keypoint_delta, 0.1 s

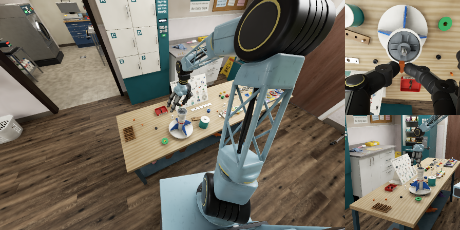R 67 574 646, -1 100 -1, -88 -1 -47, 5, tips 0 -16 175, 30 99 175, 0 12 177, -30 94 176. Base. Camera 876, 0 74 68, 100 0 0

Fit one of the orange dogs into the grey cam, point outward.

R494507496504499504513501509t500506497i500500500m500489496r500500500 B500500500
